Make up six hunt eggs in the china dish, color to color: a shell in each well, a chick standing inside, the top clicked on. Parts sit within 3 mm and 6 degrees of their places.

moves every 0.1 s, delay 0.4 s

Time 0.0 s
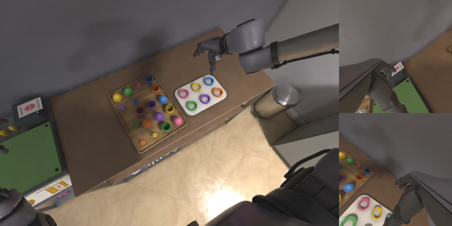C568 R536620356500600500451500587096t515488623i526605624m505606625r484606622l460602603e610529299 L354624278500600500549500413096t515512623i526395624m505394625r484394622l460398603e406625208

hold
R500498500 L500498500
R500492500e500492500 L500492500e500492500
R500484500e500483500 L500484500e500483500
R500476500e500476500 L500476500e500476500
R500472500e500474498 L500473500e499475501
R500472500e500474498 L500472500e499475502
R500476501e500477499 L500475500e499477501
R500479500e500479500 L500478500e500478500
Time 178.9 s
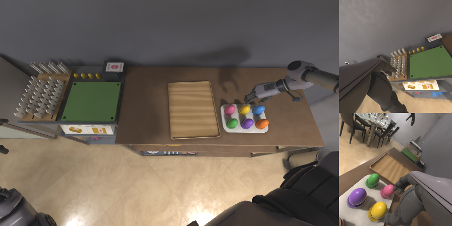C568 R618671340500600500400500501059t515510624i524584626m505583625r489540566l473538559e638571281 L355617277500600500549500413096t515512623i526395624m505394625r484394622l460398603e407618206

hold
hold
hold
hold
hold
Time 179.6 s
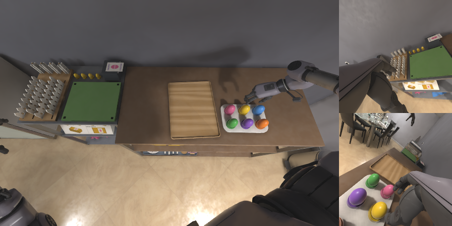C568 R618671340500600500400500501059t515510624i524584626m505583625r489540566l473538559e638572281 L355617277500600500549500413096t515512623i526395624m505394625r484394622l460398603e407618206

done
